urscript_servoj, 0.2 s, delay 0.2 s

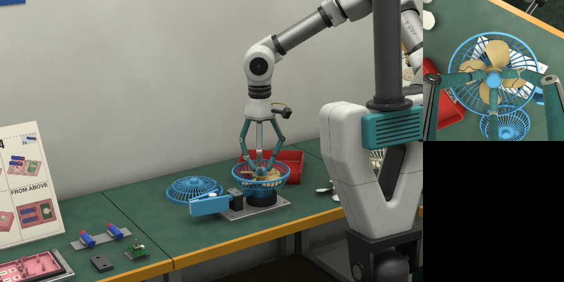R joints 134 12 -132 97 -52 59 151, 495 35 906, 0 0 -100, 1 100 0, 29, tips 0 -21 199, 18 11 199, -18 10 199. Torso joints 265. Camera -1064 831 1624, 87 -36 -34, -40 -91 -4
servoj([2.3311, 0.2041, -2.3080, 1.6989, -0.9116, 1.0261, 2.6435])
rq_move(213)
set_thumb([0.000, -0.021, 0.199])
set_index([0.018, 0.011, 0.199])
set_middle([-0.018, 0.010, 0.199])
set_torso([0.265])

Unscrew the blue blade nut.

servoj([2.2972, 0.2285, -2.2615, 1.6926, -0.9574, 1.0614, 2.4048])
rq_move(245)
set_thumb([0.000, -0.006, 0.195])
set_index([-0.001, 0.000, 0.193])
set_middle([0.001, -0.001, 0.193])
